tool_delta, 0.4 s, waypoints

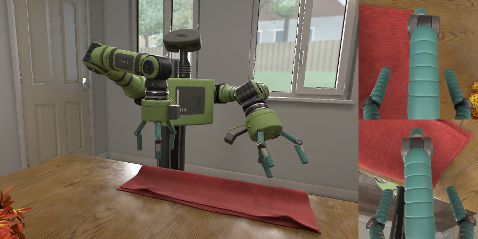R -60 191 607, 0 100 1, -77 0 -64, 92. L 245 191 501, 19 73 -66, 19 -69 -70, 92. Camera 1042, 0 16 99, 100 -2 0

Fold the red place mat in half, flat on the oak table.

R482468453499499500499 L522510446501500500499
